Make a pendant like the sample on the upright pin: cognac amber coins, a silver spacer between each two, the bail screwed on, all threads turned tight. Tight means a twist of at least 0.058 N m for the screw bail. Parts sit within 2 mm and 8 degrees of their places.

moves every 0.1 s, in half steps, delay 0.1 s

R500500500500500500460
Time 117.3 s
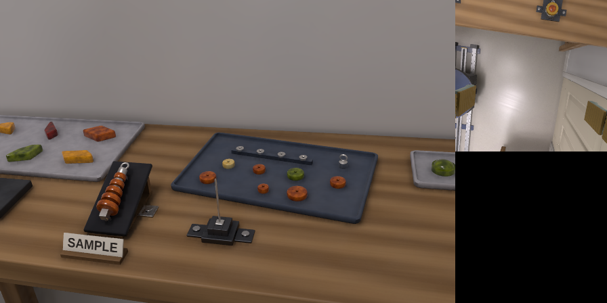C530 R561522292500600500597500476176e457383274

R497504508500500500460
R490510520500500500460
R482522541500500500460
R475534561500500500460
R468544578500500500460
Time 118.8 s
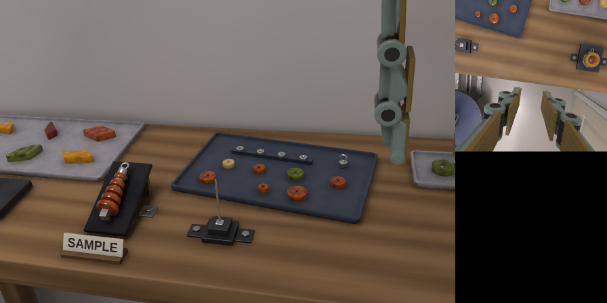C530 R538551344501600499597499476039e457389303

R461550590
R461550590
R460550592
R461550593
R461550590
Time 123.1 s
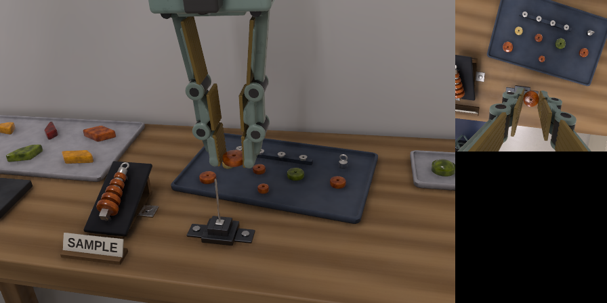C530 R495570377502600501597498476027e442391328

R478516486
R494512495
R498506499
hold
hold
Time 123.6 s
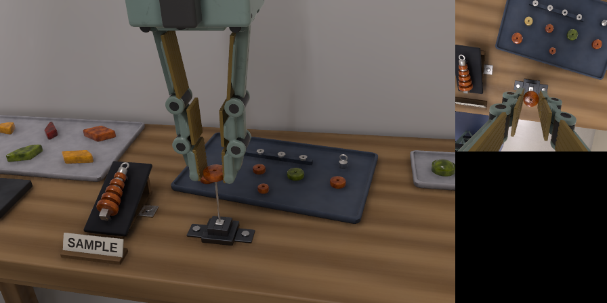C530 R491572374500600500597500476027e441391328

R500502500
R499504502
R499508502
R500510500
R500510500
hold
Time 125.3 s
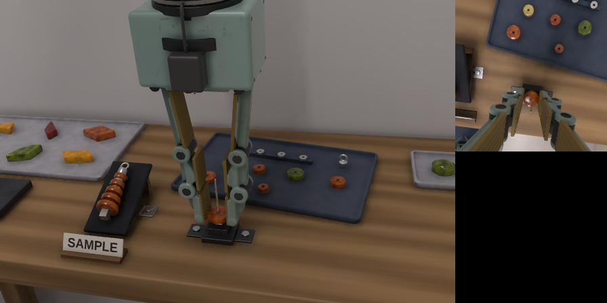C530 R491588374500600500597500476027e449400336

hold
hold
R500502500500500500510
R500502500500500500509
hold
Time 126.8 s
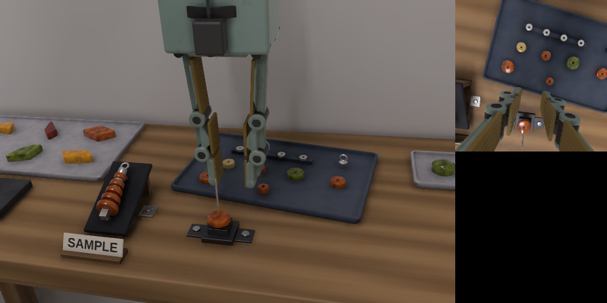C530 R497584392500600499597500476035e448404342

R533498594
R532500588
R529504578
R521512563
R514516538
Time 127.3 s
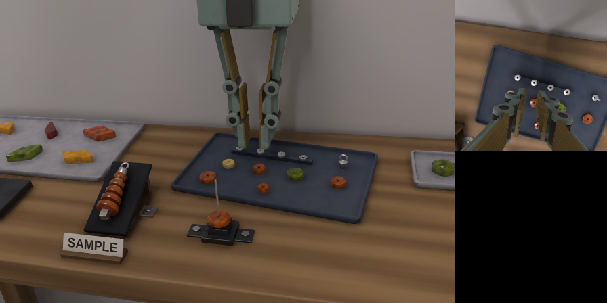C530 R505585415499600499597500476020e450415353

R509518519
hold
hold
R500500500
hold
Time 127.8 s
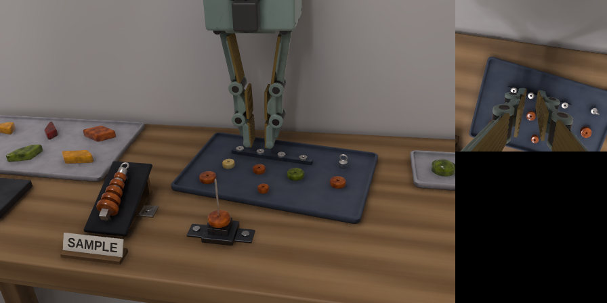C530 R506587418500600500597500476020e451419356

R500504500
R500512500
R500524500
R500524500
R500516500
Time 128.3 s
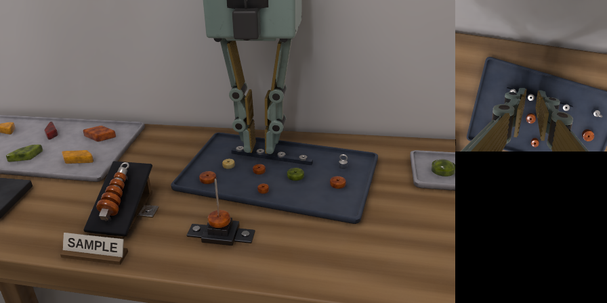C530 R506591418500600500597500476020e452420357

R500506500
hold
R500502500500500500490
hold
hold
R500500500500500500497
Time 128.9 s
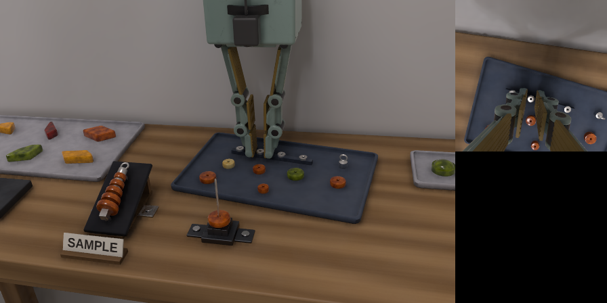C530 R506592418500600500597500476012e453421358

hold
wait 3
R500486500
R498470496
R493450480
R485440459
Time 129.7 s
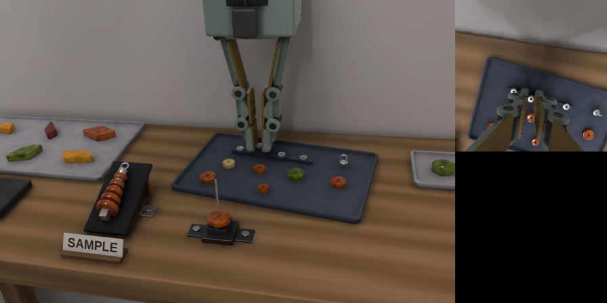C530 R506588418500600500597500476011e452419357

R478442432
R471452412
R466464401
R465464402
R465464402
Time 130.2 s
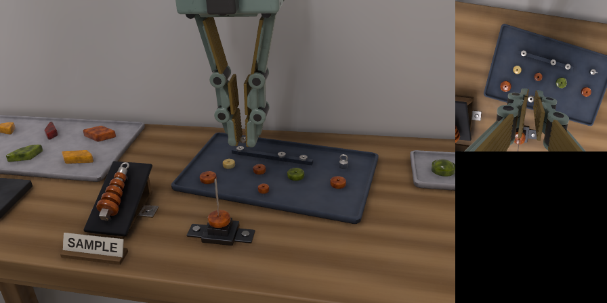C530 R499575398501600502597499476011e445403343

R467470404
R469484413
R476500428
R484512454
R492516474
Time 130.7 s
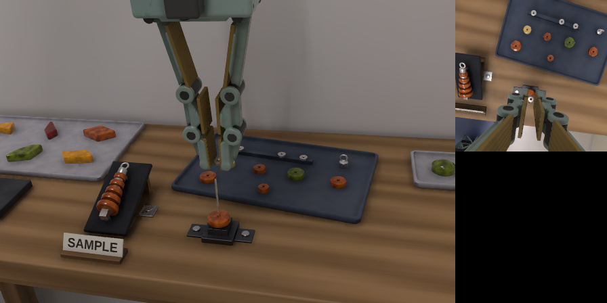C530 R492571376501600502597500476011e440390329

R497514490
hold
hold
hold
R500502500
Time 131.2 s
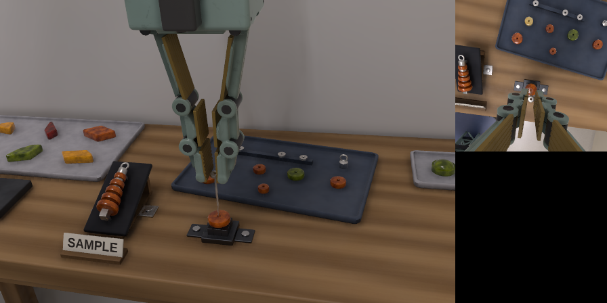C530 R491573374500600500597500476011e441391329

R500506500
R500510500
R500512500
R500518500
R500526500
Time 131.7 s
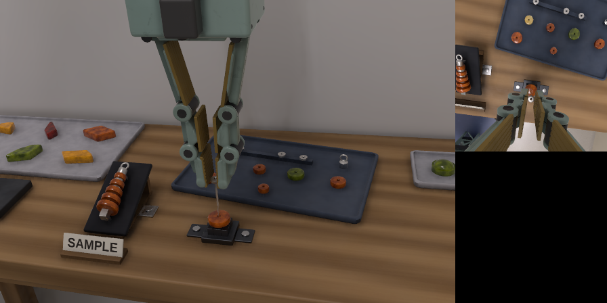C530 R491575374500600500597500476011e442392329

R500538500
R500544500
R500544500
R500538500
R500526500
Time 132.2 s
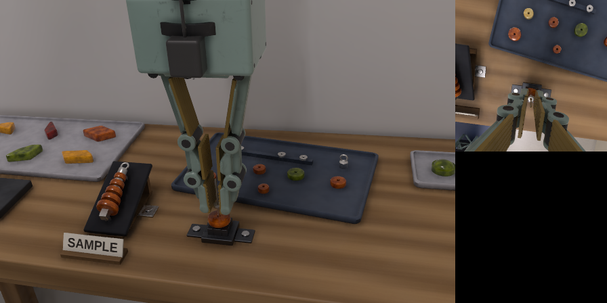C530 R491585374500600500597500476011e447398334

R500516500
hold
hold
hold
R500502500500500500508
hold
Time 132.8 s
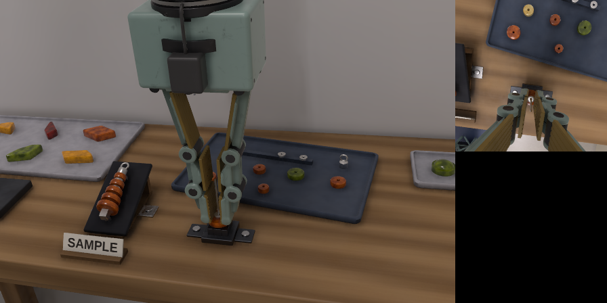C530 R491588374500600500597500476011e449400335

hold
hold
R501498506
R502488511
R503482530500500500515
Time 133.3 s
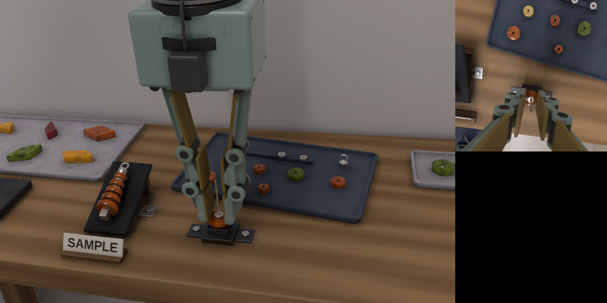C530 R491587375500600500597500476020e449400335

R503484560
R496494586
R484500600
R475504595
R475508581
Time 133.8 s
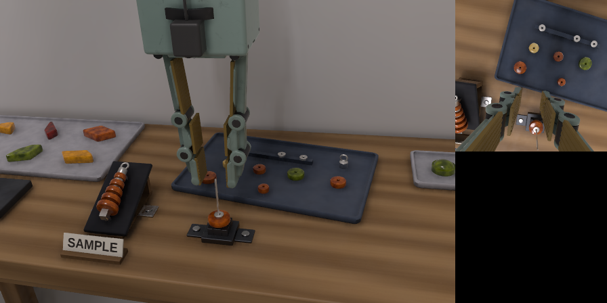C530 R489585393500600499597500476035e445402343

R482514559
R490518535
R495514516
R499508504
hold
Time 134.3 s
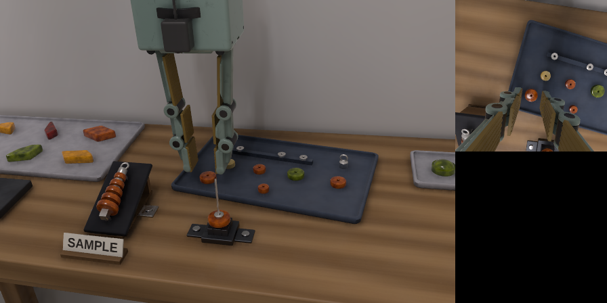C530 R486588404500600499597500476035e442407352

hold
hold
R500516500
R501528498
R503530500
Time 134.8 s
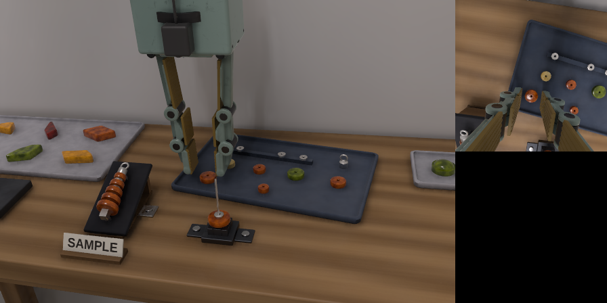C530 R486590404500600500597500476035e443408352

R500516500
hold
R500502500
hold
R500500500500500500486
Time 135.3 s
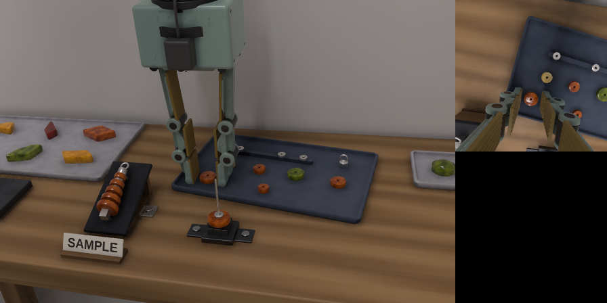C530 R486593404500600500597500476035e444410354

hold
hold
hold
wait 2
R500488500
R501472498
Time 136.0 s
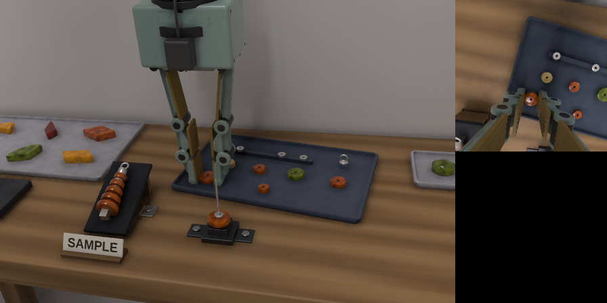C530 R486593404500600500597500476024e444410354

R503448485
R505432469
R509428444
R512432427
R514442413
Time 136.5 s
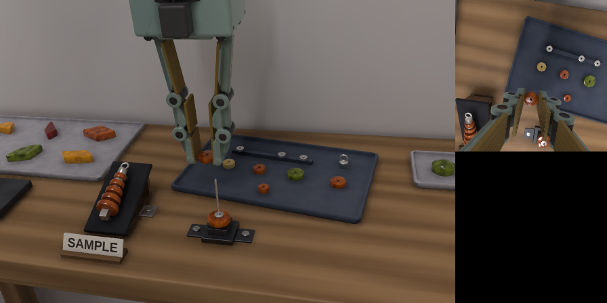C530 R487580398501600501597499476024e440400344

R513450411
R513472418
R511492431
R509510454
R505518476
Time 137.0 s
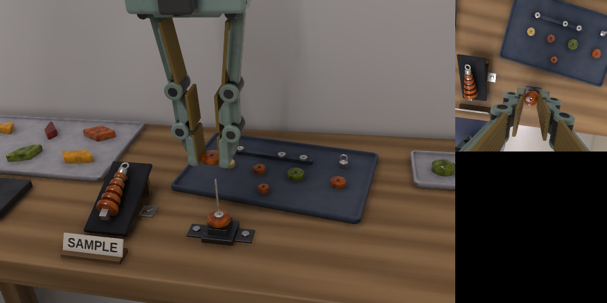C530 R491570377500600502597500476024e440390328

hold
R500506497
hold
hold
R499502502
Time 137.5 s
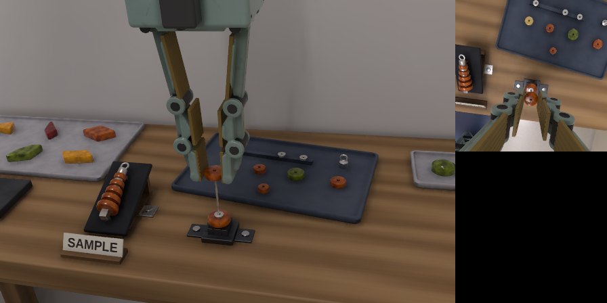C530 R491572374500600500597500476024e441391328

R499506502
R502510501
R500514500
R500524500
R500536500
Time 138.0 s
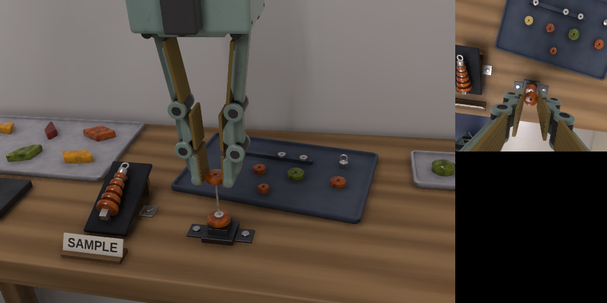C530 R491574374500600500597500476024e442392329

R500548500
R500550500
R500540500
R500526500
R500510500
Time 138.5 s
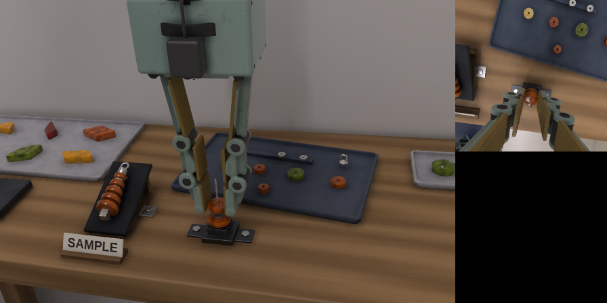C530 R491585374500600500597500476024e447398334

R500502500
R500502500
hold
R500502500500500500510
R500502500500500500509
hold
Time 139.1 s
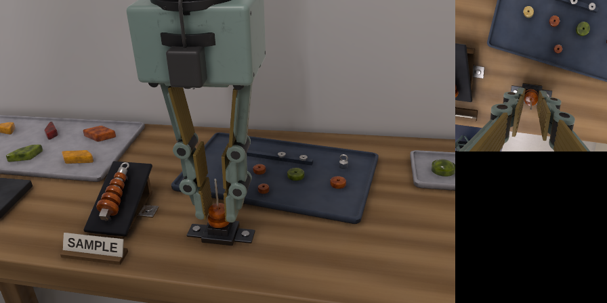C530 R491586374500600500597500476024e448399335

hold
R500498500
R500488503
R503478510
R512478531
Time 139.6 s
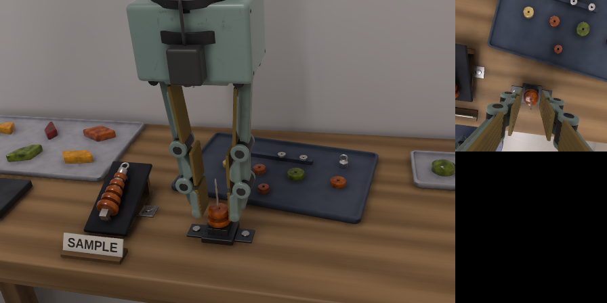C530 R491585375500600500597500476033e448399335

R523486557
R538496577
R549500585500500500487
R555506587
R555508587
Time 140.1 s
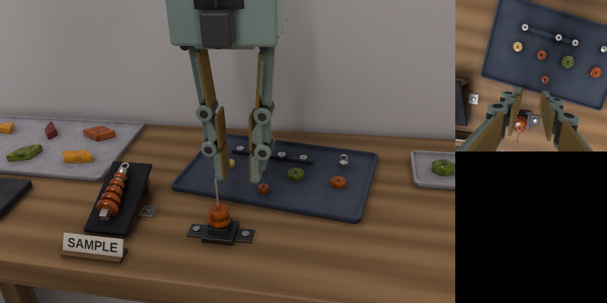C530 R500582391500600499597500476033e448403340

R553506586
R551506582
R542510571
R533516556
R521520535
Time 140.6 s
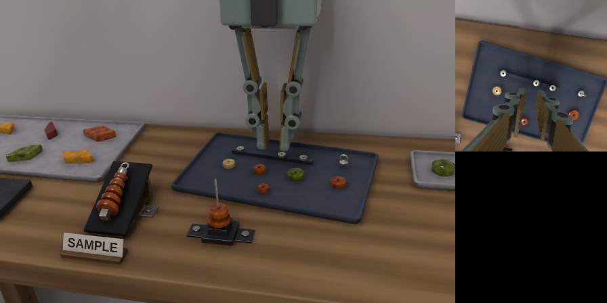C530 R512584411499600499597501476020e454416351

R511518518
R504512505
R502504501
hold
hold
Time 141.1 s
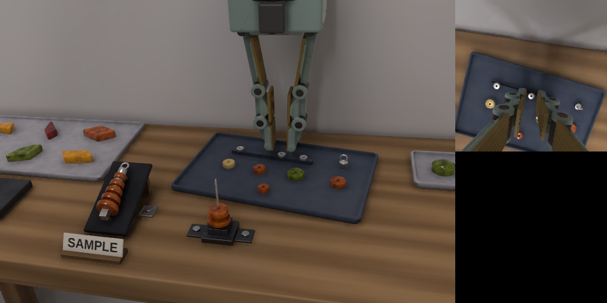C530 R514587415500600500597500476020e456421354

R500512500
R501524498
R501526498
R500516500
hold
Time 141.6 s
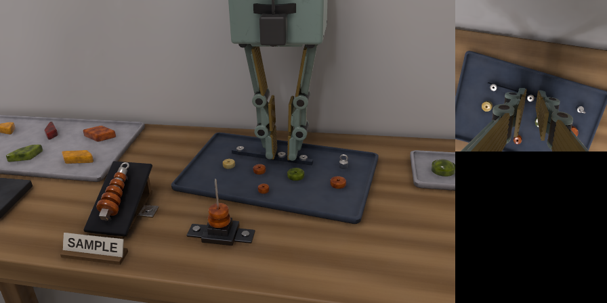C530 R514591415500600500597500476020e457423355

hold
hold
R500502500500500500489
hold
hold
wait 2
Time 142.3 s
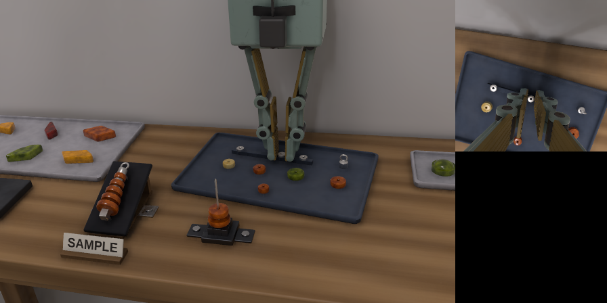C530 R514592415500600500597500476012e457423355

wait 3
R500486500
R498470496
R490448480
R478440462
R465442437
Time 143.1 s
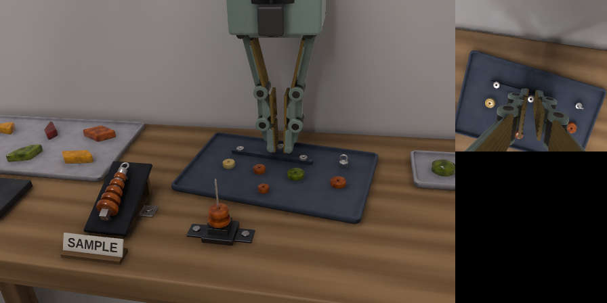C530 R513586414500600500597500476011e455419353

R455454420
R449462411
R447462409
R447464409
R449470411
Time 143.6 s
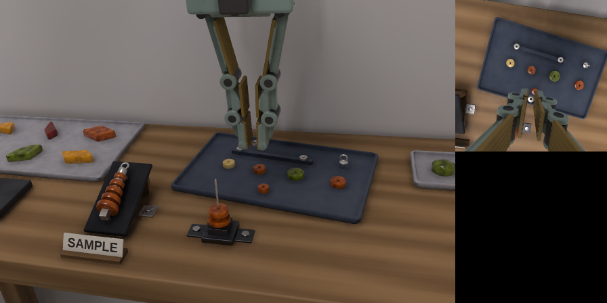C530 R502574394502600502597499476011e446400338

R455484420
R461498434
R475512457
R487518478
R496514492
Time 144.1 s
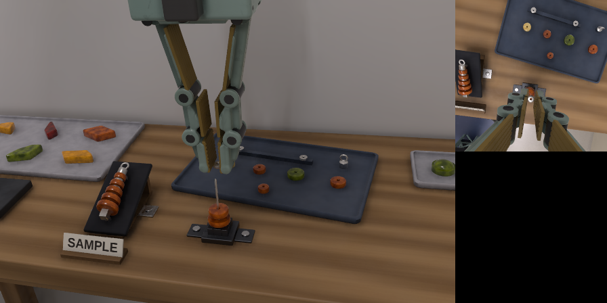C530 R492571375501600502597499476011e440390328

R500506497
hold
hold
R499502502
R499506502
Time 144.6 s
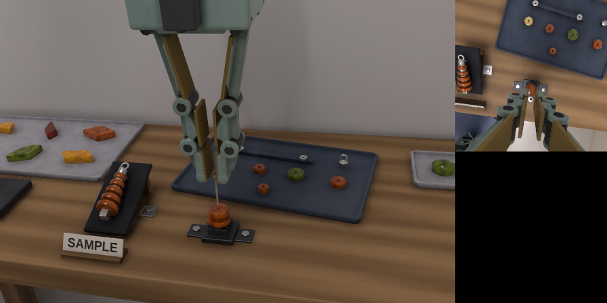C530 R491573374500600500597500476011e441391329

R500510500
R500512500
R500520500
R500530500
R500542500
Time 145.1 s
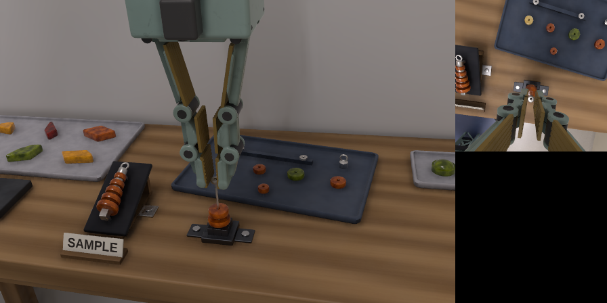C530 R491575374500600500597500476011e443393330

R500544500
R500534500
R500520500
R500508500
hold
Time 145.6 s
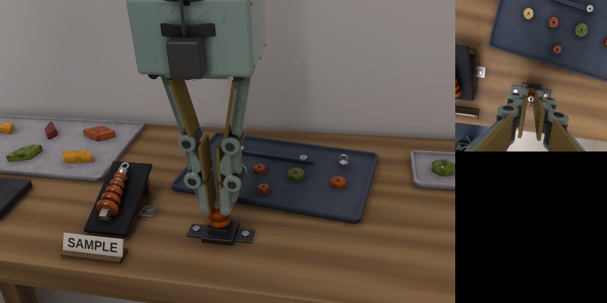C530 R491584374500600500597500476011e447398334

hold
R500502500500500500508
hold
hold
hold
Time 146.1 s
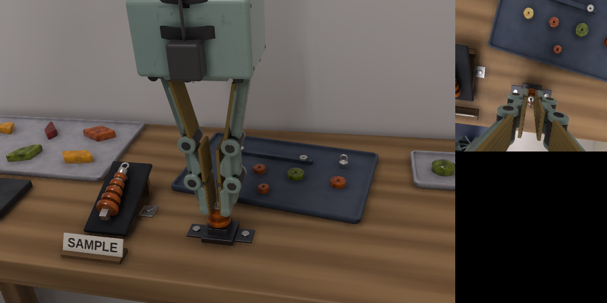C530 R491585374500600500597500476015e447398334

hold
hold
R500496503
R502486507
R508482526500500500509
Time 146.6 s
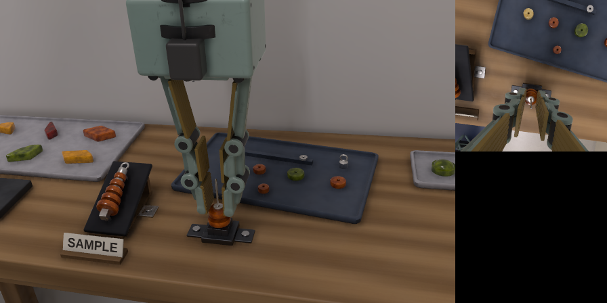C530 R491584375500600500597500476020e447398334

R521488550
R544498562
R571504555
R591506542
R598510535
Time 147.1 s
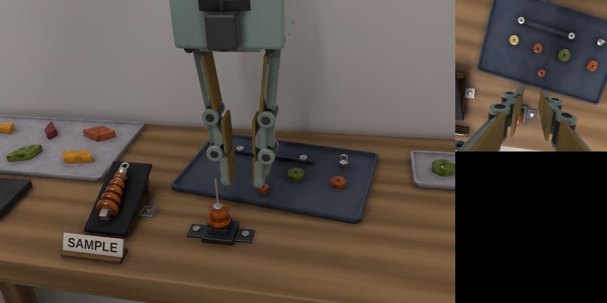C530 R502582386499600499597500476029e449402338

R599510531
R599508531
R591512527
R576516521
R553520516
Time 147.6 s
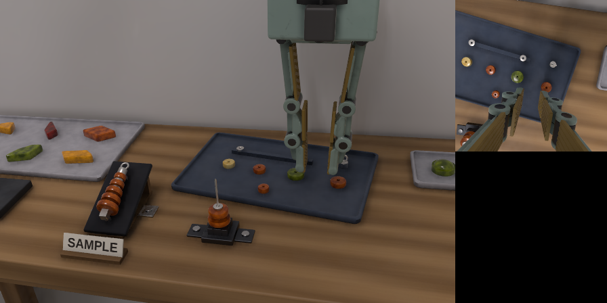C530 R526585394498600499597502476029e462415341

R530520510
R513516502
hold
R500500500
hold
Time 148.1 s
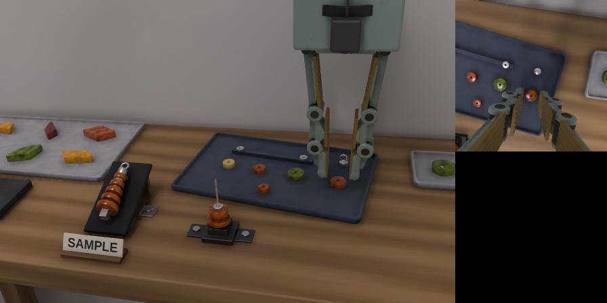C530 R532588396499600500597501476029e467421342

hold
R500514500
R500528500
R500530500
R500518500
